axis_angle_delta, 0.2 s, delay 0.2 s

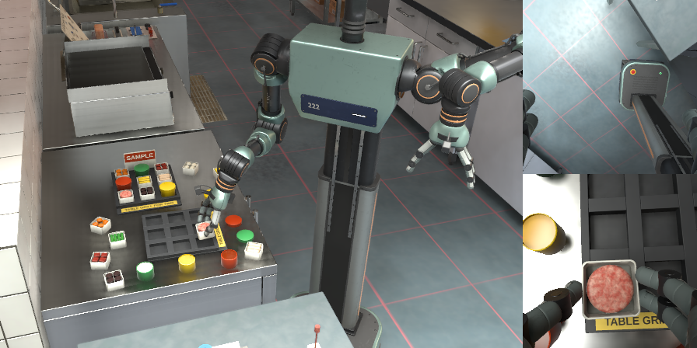R 346 -329 85, 25 -32 -91, -79 -62 0, 46, tips 0 -32 145, 12 31 146, -12 32 146. L 314 327 442, 0 0 -100, 0 -100 0, 126, tips 0 75 145, 12 -74 147, -12 -74 147. Base. Camera 1610 400 1226, -77 -33 -55, -40 91 2

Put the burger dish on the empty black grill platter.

right position: 0.0 0.0 -0.6; rotation: -0.99 -0.03 -0.12 3.9; gripper: 3.1; thumb: 0.0 0.4 -0.1; index: 0.0 -0.1 0.0; middle: 0.0 -0.4 -0.1
left position: 0.0 0.0 0.0; rotation: 0.46 -0.89 -0.01 0.1
base: 0.0 0.0 0.0
